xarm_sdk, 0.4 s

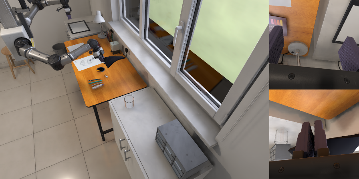R 638 -543 999, 30 -30 -91, 71 71 0, 6. L 523 376 1065, 0 0 -100, 0 100 0, 94. Base. Camera 369 -1777 1899, 30 63 -72, 90 -43 0
right.set_servo_cartesian([638.1, -543.3, 999.0, 179.8, 25.0, 135.1])
right.set_gripper_position(57)
left.set_servo_cartesian([522.7, 375.7, 1064.8, 180.0, 0.0, -180.0])
left.set_gripper_position(850)
base.move(0.0, 0.0, 0.0)

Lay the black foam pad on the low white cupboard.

right.set_servo_cartesian([638.1, -545.7, 1000.1, 179.8, 25.0, 135.1])
right.set_gripper_position(55)
left.set_servo_cartesian([522.8, 373.5, 1064.1, 180.0, 0.0, -180.0])
base.move(0.0, -66.6, 0.0)
